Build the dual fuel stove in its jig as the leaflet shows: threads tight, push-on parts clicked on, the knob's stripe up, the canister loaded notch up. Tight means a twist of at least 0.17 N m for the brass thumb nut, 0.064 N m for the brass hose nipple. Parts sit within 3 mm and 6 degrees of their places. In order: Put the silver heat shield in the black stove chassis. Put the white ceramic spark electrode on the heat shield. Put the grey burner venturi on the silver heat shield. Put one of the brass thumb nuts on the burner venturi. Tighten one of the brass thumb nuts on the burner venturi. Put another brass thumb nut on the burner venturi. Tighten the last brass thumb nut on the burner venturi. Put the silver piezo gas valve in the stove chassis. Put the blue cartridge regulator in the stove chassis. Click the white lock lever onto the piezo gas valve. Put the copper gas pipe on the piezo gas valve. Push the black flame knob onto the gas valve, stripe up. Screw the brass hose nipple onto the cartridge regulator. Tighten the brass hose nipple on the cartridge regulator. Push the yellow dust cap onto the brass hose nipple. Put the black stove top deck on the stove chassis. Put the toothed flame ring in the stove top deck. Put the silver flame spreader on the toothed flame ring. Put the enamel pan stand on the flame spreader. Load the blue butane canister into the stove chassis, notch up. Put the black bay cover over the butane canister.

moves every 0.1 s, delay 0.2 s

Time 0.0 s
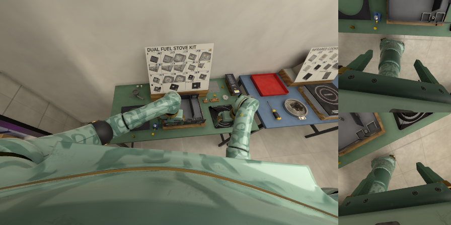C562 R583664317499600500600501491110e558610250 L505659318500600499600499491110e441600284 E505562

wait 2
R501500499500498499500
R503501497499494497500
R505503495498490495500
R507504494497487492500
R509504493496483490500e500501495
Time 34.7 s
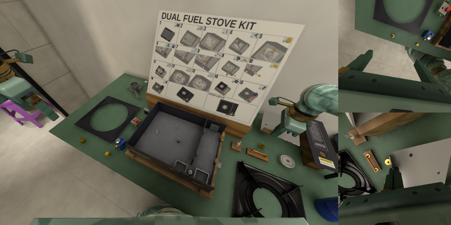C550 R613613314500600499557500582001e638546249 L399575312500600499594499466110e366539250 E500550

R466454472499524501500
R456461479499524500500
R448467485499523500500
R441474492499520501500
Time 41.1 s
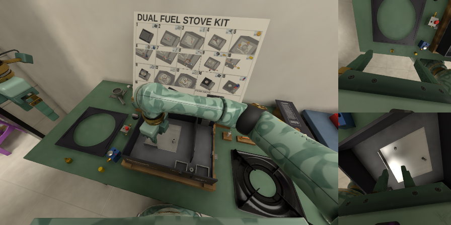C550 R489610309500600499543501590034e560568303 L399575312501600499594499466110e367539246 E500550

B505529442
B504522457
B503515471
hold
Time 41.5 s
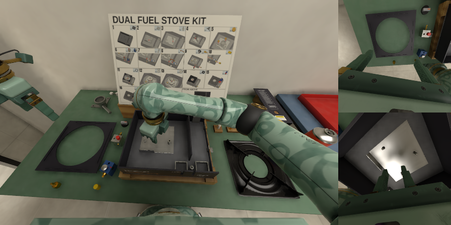C550 R489610309500600499543501590034e560568303 L399575312501600499594499466110e367539248 E500550

hold
hold
hold
hold
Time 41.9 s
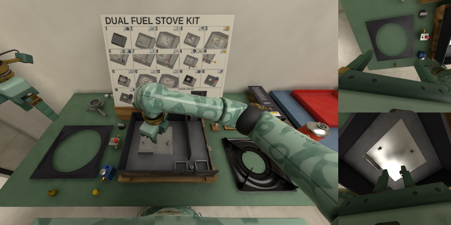C550 R489610309500600499543501590034e560568302 L399575312500600499594499466110e366539250 E500550

hold
hold
R508495502501503500500
R517490505501506501500
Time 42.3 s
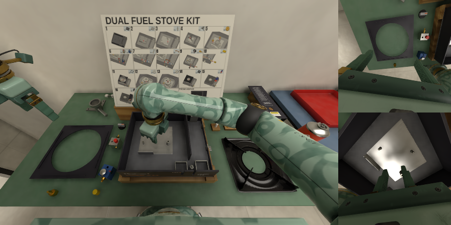C550 R489610309500600499543501590034e560568302 L399575312501600499594499466110e366539250 E500550

R530483510502510502500
R541478514503513502500
R550477517503516503500e549486497
R554480518503518503500e552489491
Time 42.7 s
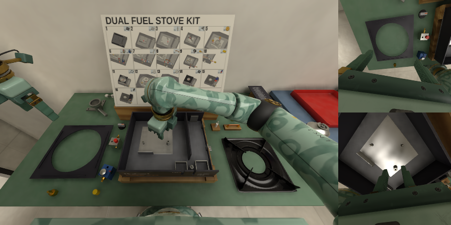C550 R498605312498600502552499585034e568565303 L399575312501600499594499466110e366539250 E500550

R558486519503519503500e554492486
R560492520503519502500e551495481
R559500520503518502500
R559506521504518502500
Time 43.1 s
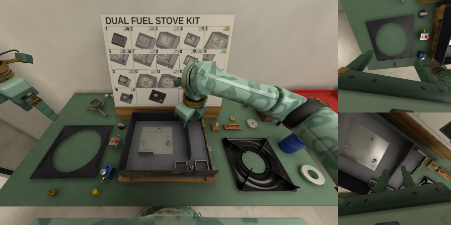C550 R521598320495600508572499569034e590560300 L399575312501600499594499466110e366538250 E500550

R557516519504519502500
R554524518503518502500e532516467
R549529516503517503500e526519467
R544530515504516502500
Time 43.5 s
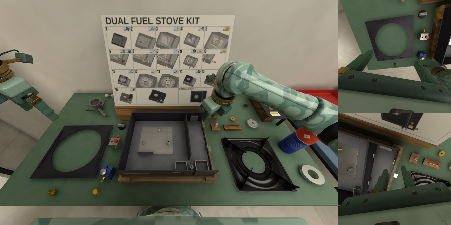C550 R545602329494599514588499547034e608562288 L399575312501600499594499466110e366539250 E500550

R533524511503512501500
R521516507502508501500
R510507503
R503502501
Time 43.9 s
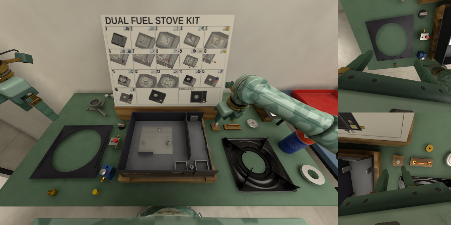C550 R561613334494598518596500529034e617568277 L399575312501600499594499466110e366539250 E500550

hold
hold
hold
hold
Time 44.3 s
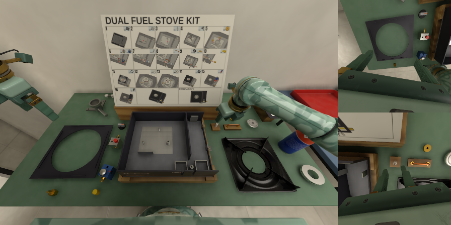C550 R562614335494598519596500527034e618569275 L399575312500600499594499467110e366539250 E500550

hold
R499500499
hold
hold
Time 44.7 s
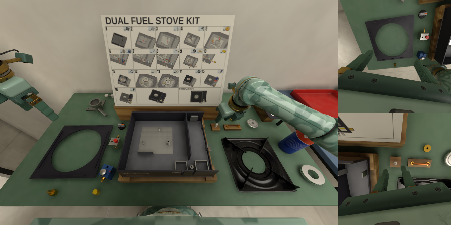C550 R562614335494598519596500527034e618569275 L399575312500600499594499466110e366539250 E500550

hold
R500504500
R501511502
R501520504500501500500
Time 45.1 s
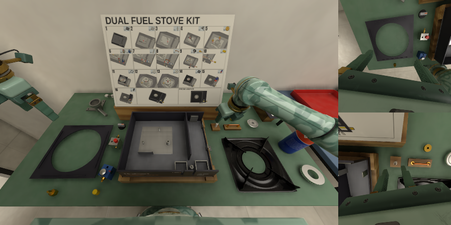C550 R562615335494598519596500527034e618569275 L399575312500600499594499466110e366539250 E500550

R500527505
R499528505
R499526505
R500518503501500500500
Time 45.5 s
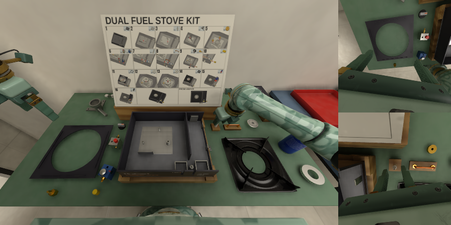C550 R562624336495598519597500526034e617573274 L399575312500600499594499466110e366539250 E500550

R500510502
hold
hold
hold
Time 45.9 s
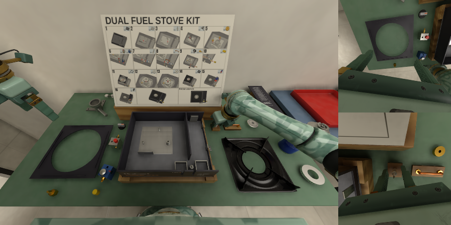C550 R562631338494598520597500526034e614576274 L399575312500600499594499466110e366539250 E500550

R500500499500500500466
hold
hold
hold
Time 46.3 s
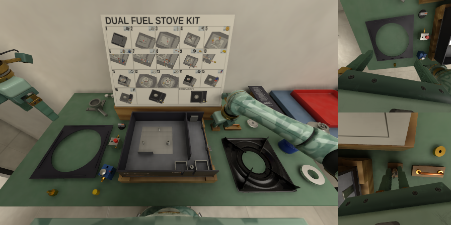C550 R562631338494598520597500526010e614577274 L399575312500600499594499466110e366539250 E500550

R500499500
hold
R500496500
R500492500
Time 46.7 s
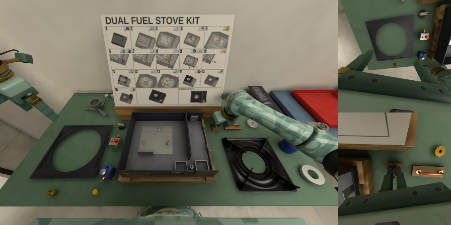C550 R562631338494598520597500526010e614577274 L399575312500600499594499466110e366539250 E500550

R500488499
R500484499
R500482500
R500485500
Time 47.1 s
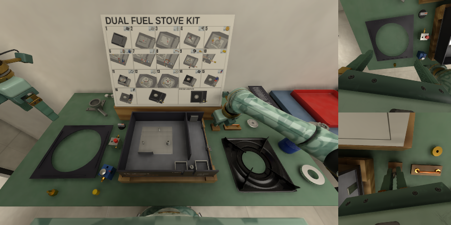C550 R562627338494598520597500526010e615575274 L399575312500600499594499466110e366539250 E500550

R500491500
hold
R500499499
hold
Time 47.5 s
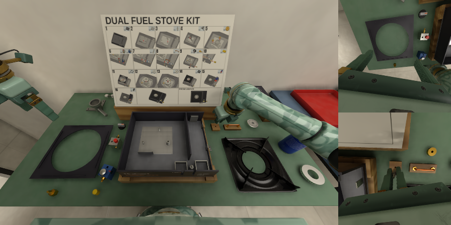C550 R562622338495598520597500526010e616573275 L399575312500600499594499466110e366539250 E500550

hold
R496493498500498500500
R491484496500497500500
R484473492500495500500
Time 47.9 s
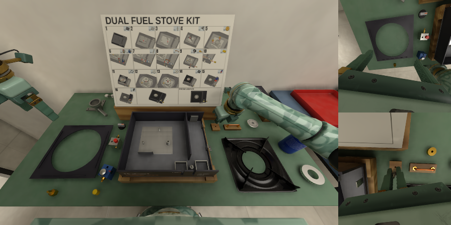C550 R562622338494598520597500526010e616573275 L399575312500600499594499466110e366539250 E500550

R477463489500493500500
R472456487500491500500
R469453486499490500500
R465458483499490500500
